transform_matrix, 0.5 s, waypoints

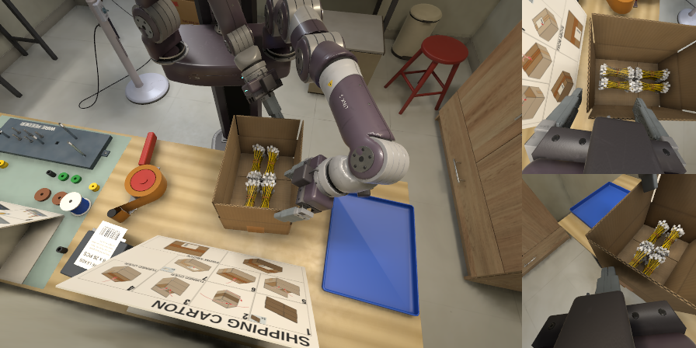R 348 159 161, 59 45 -67, 61 -79 1, 0. L 601 162 193, -15 -50 -85, -96 28 1, 94. Base. Camera 813 103 680, -48 0 -88, 3 100 -1
right matrix: 0.521 0.612 0.595 0.348 0.417 -0.791 0.448 0.159 0.744 0.015 -0.667 0.161; gripper: 0.000
left matrix: -0.238 -0.959 -0.153 0.601 -0.817 0.283 -0.502 0.162 0.525 0.006 -0.851 0.193; gripper: 0.094
base: 0.000 0.000 0.000

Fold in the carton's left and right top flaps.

right matrix: 0.505 0.644 0.575 0.358 0.439 -0.765 0.471 0.157 0.743 0.015 -0.669 0.162; gripper: 0.005
left matrix: -0.241 -0.959 -0.151 0.602 -0.817 0.284 -0.502 0.162 0.524 0.002 -0.851 0.192
